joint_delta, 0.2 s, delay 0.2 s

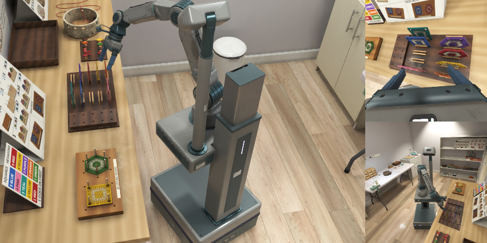R joints -16 20 8 100 37 60 -74, 478 307 156, -15 55 -82, 96 -12 -25, 110. Torso joints 388. Base. Camera -1066 977 1458, 56 -42 -71, -56 -82 4

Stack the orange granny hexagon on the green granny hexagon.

R559619469393550580600500 B500500500
